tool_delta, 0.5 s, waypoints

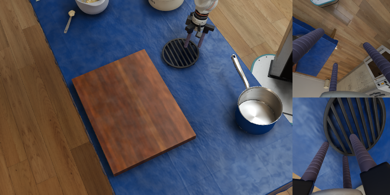R 142 1403 1102, -23 95 -21, -69 -31 -65, 66. L 773 1069 619, 0 100 -1, 94 0 -33, 116. Camera 1431, -5 87 50, 100 5 0

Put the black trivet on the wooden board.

R500518507470501500471 L499499500
